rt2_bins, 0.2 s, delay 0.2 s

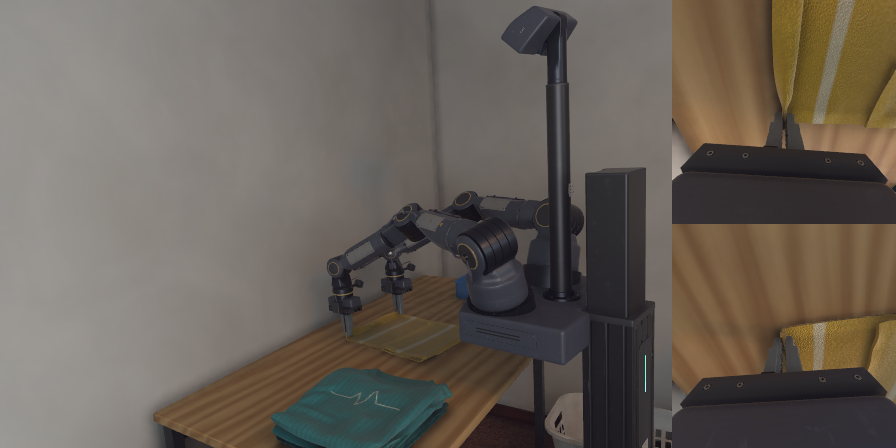R 622 -132 787, -7 0 -100, -100 2 7, 4. L 626 133 787, -7 0 -100, -100 1 7, 4. Base. Camera -572 1305 1404, 71 -69 -15, -70 -71 -8

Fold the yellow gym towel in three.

0 118 128 143 127 127 128 255 118 128 144 129 126 128 255 128 128 128
